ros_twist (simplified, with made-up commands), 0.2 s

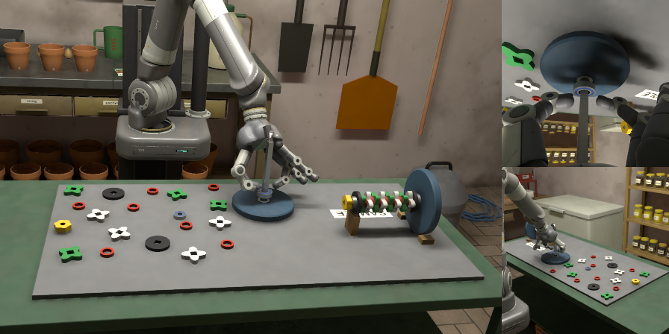R 550 282 68, 53 15 -84, -26 96 0, 35, tips 0 -31 158, 30 125 157, 0 28 160, -30 124 158. Base. Camera 1807 -28 713, -89 19 -41, 16 98 9

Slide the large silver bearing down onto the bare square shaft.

twist: {linear: {x: 0.004, y: 0.001, z: 0.003}, angular: {x: 0.00, y: 0.00, z: 0.00}}
gripper: {position: 0.026}
thumb: {thumb_x: 0.000, thumb_y: 0.006, thumb_z: 0.000}
index: {index_x: 0.000, index_y: 0.000, index_z: 0.000}
middle: {middle_x: 0.000, middle_y: 0.010, middle_z: 0.000}
ring: {ring_x: 0.000, ring_y: 0.000, ring_z: 0.000}
cmd_vel: {linear: {x: 0.000, y: 0.000}, angular: {z: 0.00}}
